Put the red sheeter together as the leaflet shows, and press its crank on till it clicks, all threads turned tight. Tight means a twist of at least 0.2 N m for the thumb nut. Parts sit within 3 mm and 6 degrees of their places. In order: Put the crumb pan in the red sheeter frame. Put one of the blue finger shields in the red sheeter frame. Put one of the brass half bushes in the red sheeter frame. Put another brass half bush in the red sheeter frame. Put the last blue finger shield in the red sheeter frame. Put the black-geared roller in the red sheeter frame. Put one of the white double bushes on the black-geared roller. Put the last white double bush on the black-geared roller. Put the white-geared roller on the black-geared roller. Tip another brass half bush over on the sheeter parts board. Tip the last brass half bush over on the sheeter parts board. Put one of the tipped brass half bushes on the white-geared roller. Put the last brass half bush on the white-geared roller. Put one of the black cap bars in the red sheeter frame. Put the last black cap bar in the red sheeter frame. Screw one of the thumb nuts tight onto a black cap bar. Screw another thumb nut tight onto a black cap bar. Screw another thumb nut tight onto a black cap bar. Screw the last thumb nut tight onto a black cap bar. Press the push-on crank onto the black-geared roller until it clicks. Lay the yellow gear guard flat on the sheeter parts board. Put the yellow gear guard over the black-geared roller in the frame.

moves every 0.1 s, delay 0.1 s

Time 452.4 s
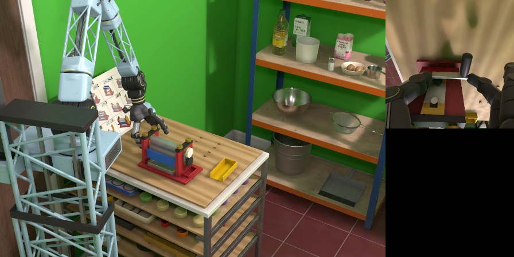C530 R445810754519597487556500583066t500454675i530608670m500544678r470595676e402634736

R496500502t500513498m500480496
R496500503t500512499m500482497
R496500502t500511498m500483497
Rt500511499m500484498
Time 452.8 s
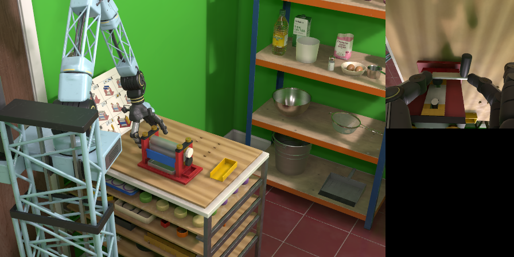C530 R444810754519597487556500583067t500454676i530608670m500544678r470594676e401634736

Rt500510499m500485498
hold
Rm500485498
R499501501t500505499m500492499
Rt500501500m500499500
Rt500499500m500501500
R499500501
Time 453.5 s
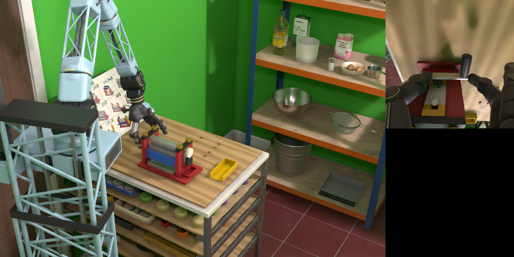C530 R444810754519597487556500583070t500453676i530608670m500546678r470594677e400634736

Rt500499500m500501500
Rt500499500
Rt500494500i500501499m500505500r500502499
Rt500491500i500508494m500508500r500515492
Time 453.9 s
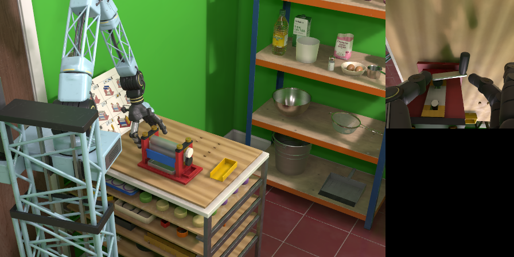C530 R443810754519597487556500583072t500452676i530608670m500547678r470594677e400634736

Rt500491500i500509493m500507500r500520489
Rt500495500i500511492r500522486
Ri500510492r500515489
Rr500511491
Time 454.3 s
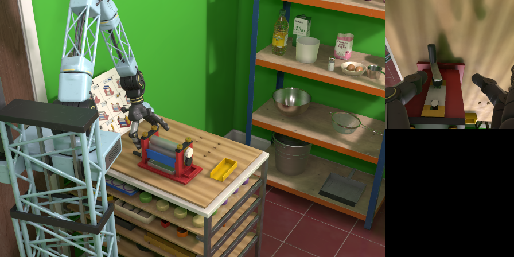C530 R444810754519597487556500583088t500444676i530618663m500554678r470615665e400634736

Ri500504496
Ri500502498r500504497
R499495501i500502498
R496485503i500505496r500501499
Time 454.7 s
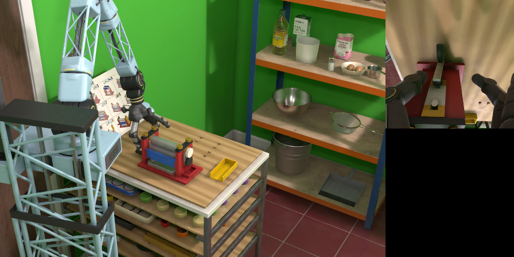C530 R444810754519597487556500583088t500444676i530621660m500555678r470624657e400634736

R493477504
R492475505i500502498
R493481504
R497490503
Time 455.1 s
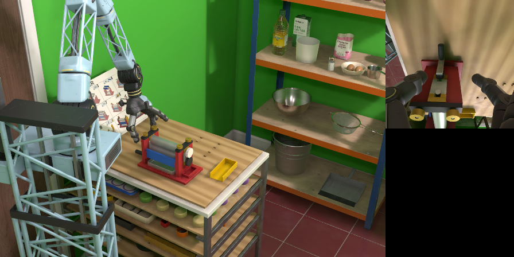C530 R441801756519597488556500583088t500444676i530625657m500555678r470624657e397629730

hold
hold
hold
R503486499500502500500t500502500m500499500
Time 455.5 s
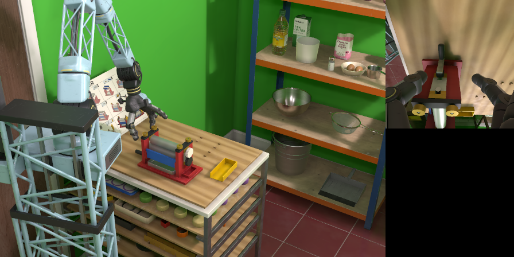C530 R441800756519597487556500583088t500444676i530625657m500555678r470624657e396627729

R508472497499504501500t500505500m500496500
R517460494498508502500
R527460491497513502500t500505500m500495500
R541469489496520502500t500505500m500495500
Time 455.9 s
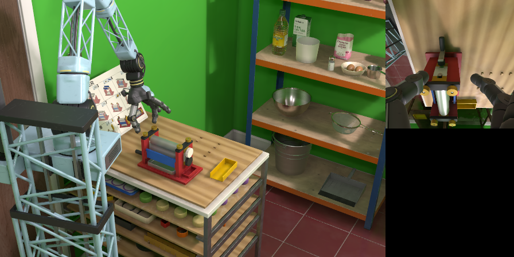C530 R445788755516597485562502578081t500447676i530625657m500552678r470624657e398621721

R551480485494525503500t500501500m500500499
R561492481492529503500t500507500i500498502m500490499r500498502
R566498480490531502500t500501500i500500499m500499500r500501500
R568501479489531500500t500505500i500499501m500494500r500500501
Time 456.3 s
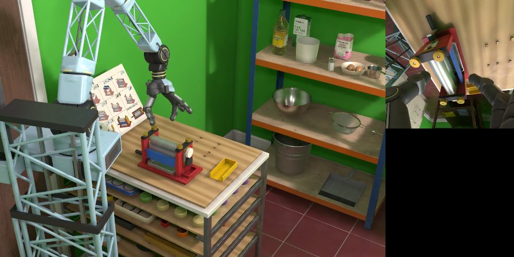C530 R466781748505596472586510551071t500452676i530624657m500545678r470624657e408621719

R567501480488531498500t500499500i500501499m500502500r500501499
R567501479487531497500
R567501479486530496500r500501499
R567501479485529495500
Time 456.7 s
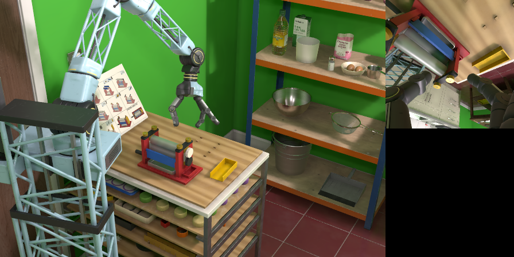C530 R493781740491590457599513507070t500452676i530624657m500546678r470622660e424634731

R566503480484527494500r500505496
R561510481484524494500r500503497
R553520484486521494500
R539536487489516495500
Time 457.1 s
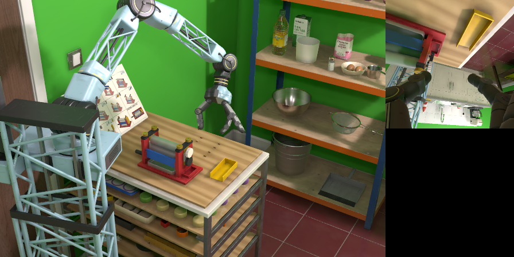C530 R518783732479580444595503468071t500452676i530625657m500546678r470625657e442655742

R528549491492511496500
R519559494494506497500
R514561496496504497500
R510554496497503498500
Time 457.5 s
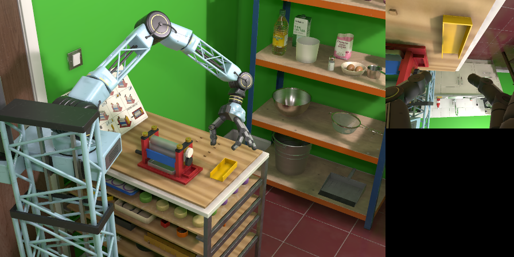C530 R529803729474575439589494454071t500452676i530625657m500546678r470625656e457679748

R507541498498502498500
R504523499
hold
R500500500501500499500
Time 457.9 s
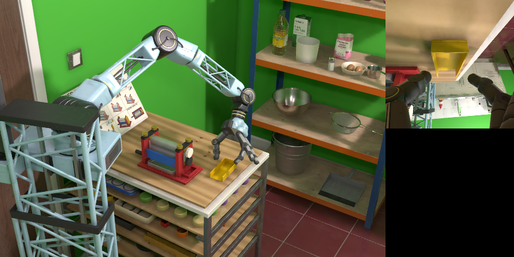C530 R532817728473573438587491452071t500452676i530625657m500546678r470625656e463695749

hold
hold
R500509500
R500518500
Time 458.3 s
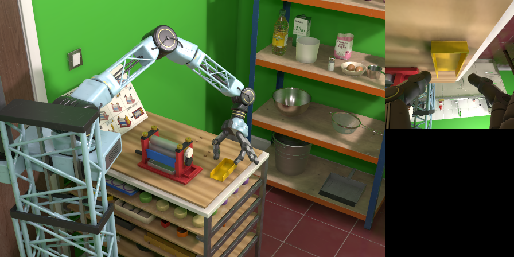C530 R532817728473574438587491452071t500452676i530625657m500546678r470625656e462694749

R500523499500501500500
R500518500
R499510500
R499504500
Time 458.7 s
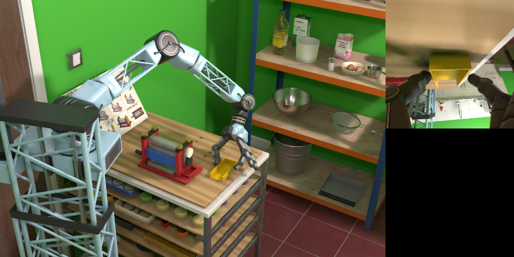C530 R532825728473574438587491451071t500452676i530625657m500546678r470625656e464700750

hold
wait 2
Rt500504500m500497500
Rt500507500m500493500
Rt500510500m500490500
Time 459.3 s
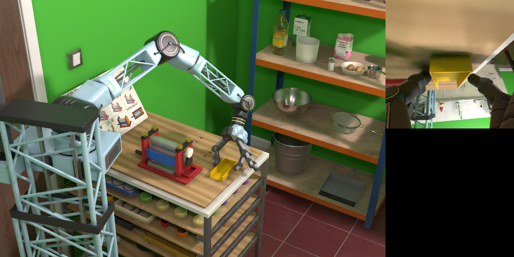C530 R532826728473574439587491451071t500452676i530625657m500546678r470625656e464700750

Rt500503500i500499501m500496500r500499501
Rt500509499i500495505m500487498r500494505
Rt500515496i500493506m500476494r500493506
Rt500520495i500493506m500470492r500493506
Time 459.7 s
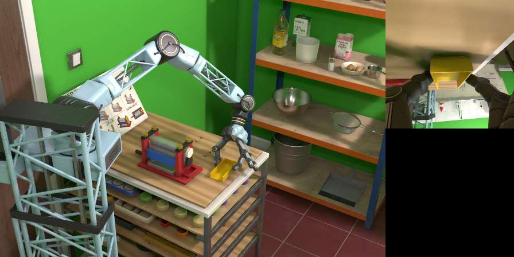C530 R532826728473574439587491451059t500458676i530623658m500540678r470624658e464700750

Ri500492506m500472492r500492506
Rt500521495i500492506m500470491r500492506
Ri500492506r500492506
Ri500492505r500492505
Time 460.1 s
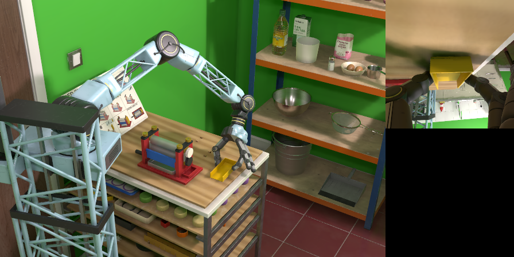C530 R532826728473574439587491451056t500459676i530614666m500539678r470614665e464700750

Ri500493505r500492505
Ri500495503r500492505
R500498500i500496502r500492505
R500491500i500499500
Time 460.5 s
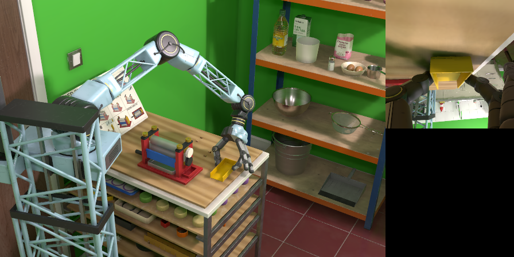C530 R532826728473574439587491451056t500459676i530606671m500539678r470605672e464700750

R499481499501499500500i500498501r500497501
R498468496504499500500i500496502r500499500
R496458491508499500500e487452493
R492459483515497499500r500497501e481440490
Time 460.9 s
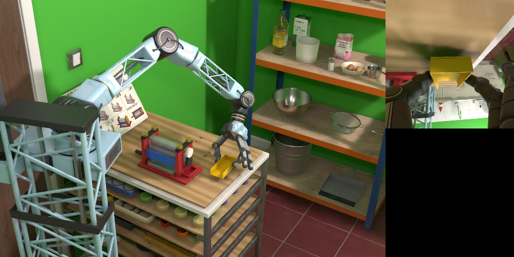C530 R532819727473575440587492452056t500459676i530602673m500539678r470599675e463694749

R487466477521496499500i500497501e478436486
R484475472524495498500e482438480
R486485471525494497500i500497501r500498501e488446476
R486494472525494497500i500497501e496454472
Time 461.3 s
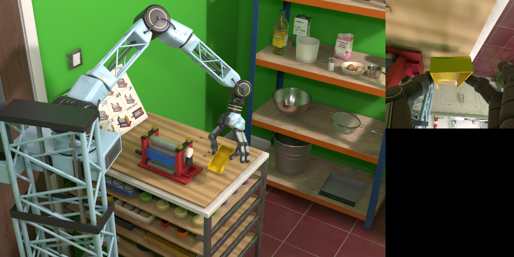C530 R527805719477589460590503456056t500459676i530598675m500539678r470596676e455669743

R486497472524494497500e506456462
R486497472524494496500e512457454
R487498474522494495500e514463453
R487499476521495495500e515471456
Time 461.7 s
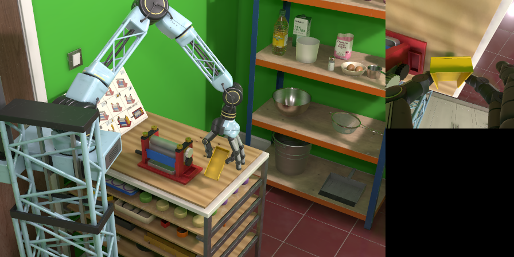C530 R522804709483598491593513467056t500459676i530595676m500539678r470595676e457651729

R488500478520495495500e517477456
R489499477519495495500e520483456
R489500476519495495500e521489458
R488500477520495495500e523495463
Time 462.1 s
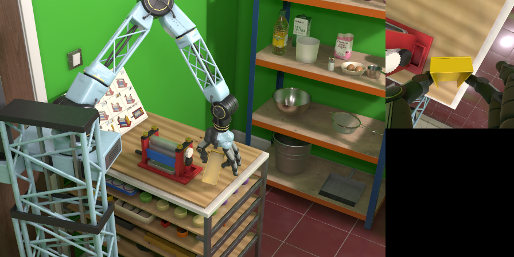C530 R517804700490598517596514478056t500459676i530595676m500539678r470595676e463641711

R488501477520495494500e524502468
R489500477520495493500e526508473
R488501477520495493500e529516478
R488501478520495493500e533523481
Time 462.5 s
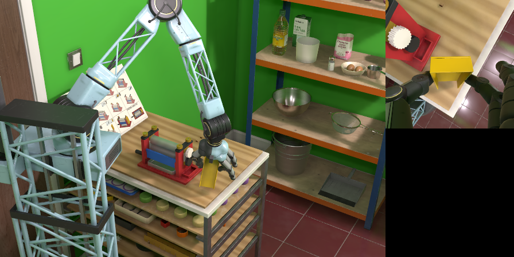C530 R513804691496590542599510488056t500460676i530595676m500539678r470595676e472640698

R488502477520495492500e537531483
R487502474521495491500e542541483
R488502476521496491500e543548483
R492501484514498494500e529535488
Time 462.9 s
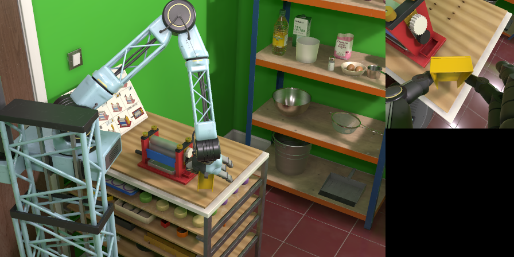C530 R508804682501576565600501497056t500460676i530595676m500539678r470595676e486652692

R497501494506499498500
hold
R499500501
hold
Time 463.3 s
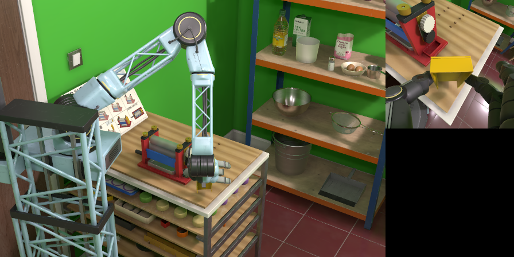C530 R506804678504567574600496498056t500460676i530595676m500539678r470595676e494660689

hold
hold
R499500501
hold
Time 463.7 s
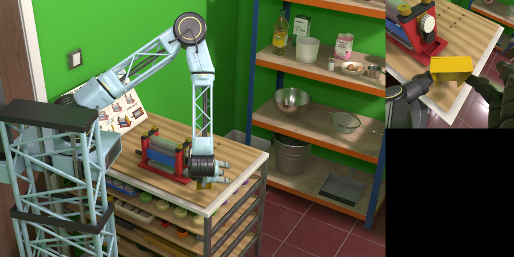C530 R506804678503567574600497498056t500460676i530595676m500539678r470595676e494660689

hold
hold
R499501500
R499505500
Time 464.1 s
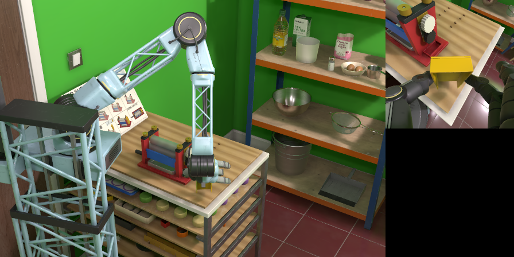C530 R506804679503567574600497499056t500460676i530595676m500539678r470595676e494660689

R499511499
R500514499
R499514499501500500500
R499508500
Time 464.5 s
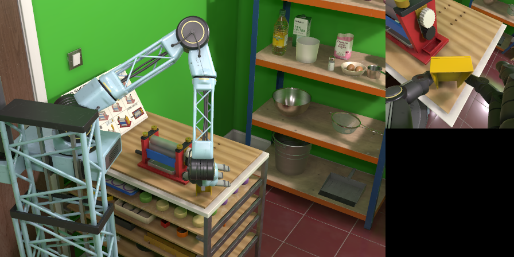C530 R506808678503567574600497499056t500460676i530595676m500539678r470595676e496664688

R499503500
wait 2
Rt500515497m500476494
R499502500499499500500t500505499m500492499
Rt500499500m500500501
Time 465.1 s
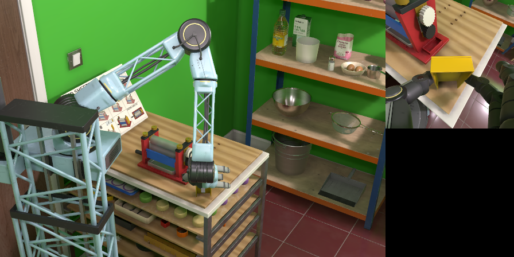C530 R506809678503566575600497498056t500460675i530595676m500539678r470595676e497665687

Rm500500501
R500502501500500500500t500499500m500500499
Rt500499500m500500499
Rt500497500m500502499
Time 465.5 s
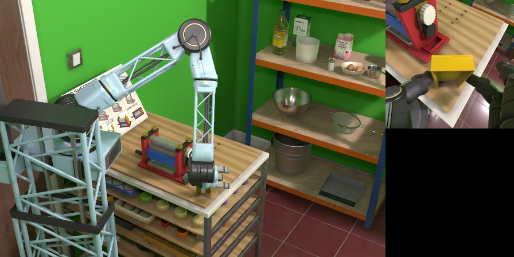C530 R506810678503567575600497499060t500458675i530595676m500542678r470595676e497666688

Rt500492500i500510495m500506500r500510495
Rt500491500i500519489m500507500r500517491
Rt500494500i500520488m500505500r500520488
Ri500518488r500516489
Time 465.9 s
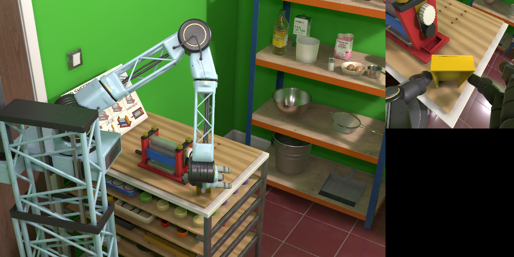C530 R506810678503567575600497499070t500453675i530603672m500546678r470603672e497666688

Ri500511492r500513490
Ri500508494r500510492
Ri500505496
hold
